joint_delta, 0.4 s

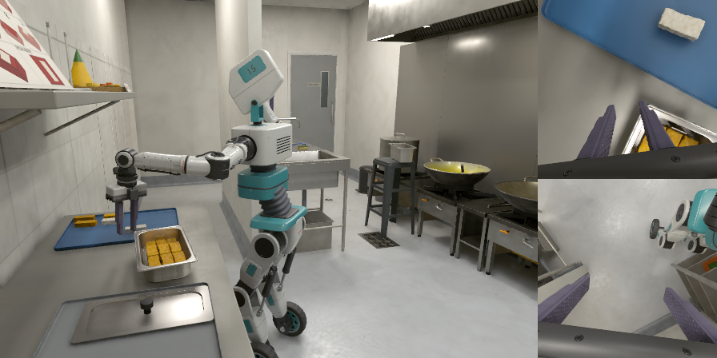R joints 153 -17 89 90 28 105 97, 233 -452 423, 0 0 -100, 0 100 0, 128. L joints 96 111 -88 87 -91 90 -37, 251 686 87, 12 2 -99, -21 -98 -5, 41. Torso joints 351. Base. Camera -719 1567 555, 41 -88 -23, -91 -42 -1

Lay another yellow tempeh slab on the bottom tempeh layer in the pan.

L508376472483484451738500 B500500500
